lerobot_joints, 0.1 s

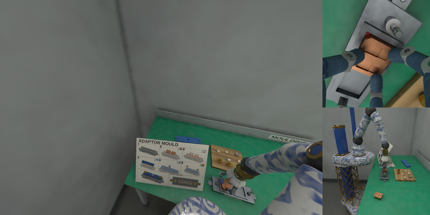R joints 23 32 13 132 -19 18 -4, 386 -56 56, 0 2 -100, 98 19 1, 36, tips 0 -26 146, 23 13 146, -22 13 145. Torso joints 578. Base. Camera 13 192 813, 68 37 -63, 48 -88 0
{"j1.pos": 22.9, "j2.pos": 32.1, "j3.pos": 13.4, "j4.pos": 132.2, "j5.pos": -19.0, "j6.pos": 17.6, "j7.pos": -4.3, "grip.pos": 25, "thumb_x.pos": 0.0, "thumb_y.pos": -25.7, "thumb_z.pos": 145.6, "index_x.pos": 22.6, "index_y.pos": 13.0, "index_z.pos": 146.1, "middle_x.pos": -21.9, "middle_y.pos": 13.1, "middle_z.pos": 145.3, "t1.pos": 577.8, "forward.pos": 0.0, "left.pos": 0.0, "turn_left.pos": 0.0}

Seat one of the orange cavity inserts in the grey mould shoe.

{"j1.pos": 22.5, "j2.pos": 33.5, "j3.pos": 12.7, "j4.pos": 132.0, "j5.pos": -19.5, "j6.pos": 15.9, "j7.pos": -4.2, "grip.pos": 20, "thumb_x.pos": 0.0, "thumb_y.pos": -21.7, "thumb_z.pos": 144.6, "index_x.pos": 16.6, "index_y.pos": 9.0, "index_z.pos": 144.1, "middle_x.pos": -16.9, "middle_y.pos": 10.1, "middle_z.pos": 144.3, "t1.pos": 576.6, "forward.pos": 0.0, "left.pos": -0.1, "turn_left.pos": 0.0}
